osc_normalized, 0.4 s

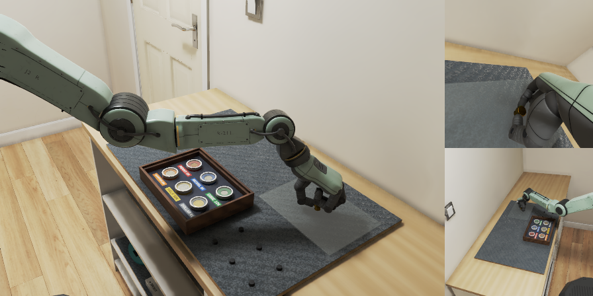R 674 -505 21, 0 0 -100, 54 -84 0, 7, tips 22 37 129, 24 73 131, 8 52 78, -14 50 70. Base. Camera -34 -903 674, 58 62 -52, 74 -67 1

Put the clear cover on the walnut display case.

[-0.084, 0.127, 0.275, 0.000, 0.000, 0.000, 1.00, 0.000, 0.000, 0.000, 0.000, 0.000, 0.000, 0.000, 0.007, -0.010, 0.000, 0.005, -0.012, 0.000, 0.000, 0.000]
